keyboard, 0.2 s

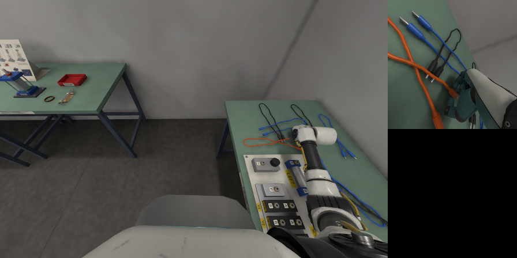R 585 642 418, 36 93 1, -2 0 100, 13, tips 17 27 106, 18 66 107, 6 43 75, -10 40 66, -21 40 60. Base. Head 2 52. Camera 644, 0 79 61, 100 0 0

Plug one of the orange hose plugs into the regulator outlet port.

> a2 x7 thumb 0 5 0 index 0 -5 1
